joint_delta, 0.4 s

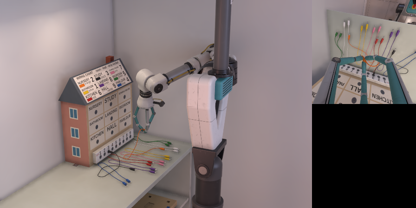R joints 87 74 -108 129 62 -80 -9, 467 -390 161, 14 -20 -97, 36 92 -14, 8, tips 0 -11 198, 9 5 199, -9 5 199. Torso joints 522. Base. Camera -472 1439 1011, 41 -85 -33, -90 -43 -1

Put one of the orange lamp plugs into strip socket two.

R414459369570040507392492t500503499i486497495m515496494 B500500500
